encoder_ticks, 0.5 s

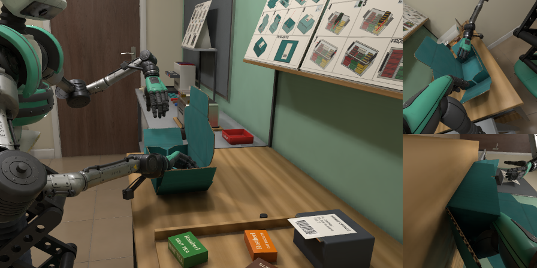R joints 28 55 -50 113 38 -16 -51, 523 -109 32, 83 5 -56, 1 99 10, 0, tips 12 41 122, 19 52 125, 4 54 125, -12 55 122, -30 50 109. L joints 33 49 -5 105 90 -99 -53, 450 274 163, 1 -1 -100, -16 99 -1, 96, tips 16 12 123, 21 -106 124, 4 -107 125, -13 -107 121, -28 -103 103. Torso joints 216. Base. Camera 313 -1041 459, 24 93 -28, 97 -24 3
2372,2669,1484,3338,2483,1866,1466,0,12,41,122,19,52,125,4,54,125,-12,55,122,-30,50,109,2428,2604,1995,3241,3068,916,1449,96,16,12,123,21,-106,124,4,-107,125,-13,-107,121,-28,-103,103,216,0,0,2048

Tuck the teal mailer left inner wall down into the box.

2365,2659,1480,3311,2471,1892,1456,0,18,66,111,20,38,119,4,46,121,-12,52,120,-27,49,108,2439,2623,2005,3168,3075,897,1382,96,15,12,123,21,-106,124,4,-107,125,-13,-107,121,-28,-105,102,216,0,0,2048
